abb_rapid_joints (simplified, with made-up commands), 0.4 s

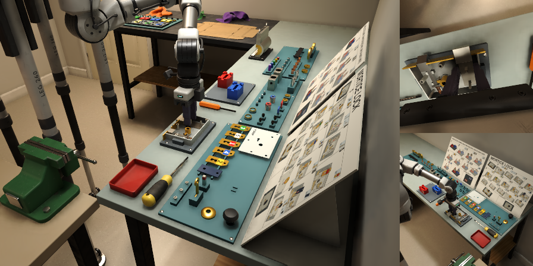R joints -66 101 104 134 91 72 114, 583 8 27, 0 0 -100, 1 100 0, 29. Torso joints 625. Camera 967 -723 529, -36 75 -56, 91 42 -2
MoveAbsJ [-65.8,101.4,103.6,133.8,90.9,72.3,113.8], v10, fine, tool0;
g_MoveTo 29.4;
Set_torso [625.2];

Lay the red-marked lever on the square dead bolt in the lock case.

MoveAbsJ [-65.2,102.6,100.9,132.4,87.6,73.5,114.9], v60, fine, tool0;
